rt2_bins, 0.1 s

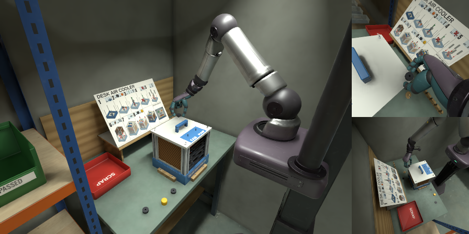R 571 -92 254, -10 18 -98, 87 49 0, 37, tips 15 21 124, 23 73 125, 6 73 125, -10 40 59, -22 40 54. Base. Camera -22 684 735, 55 -70 -46, -78 -62 1

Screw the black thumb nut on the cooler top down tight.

0 128 128 128 123 126 128 156 128 128 128 128 128 128 128 128 128 128 128 128 129 127 130 128 128 128
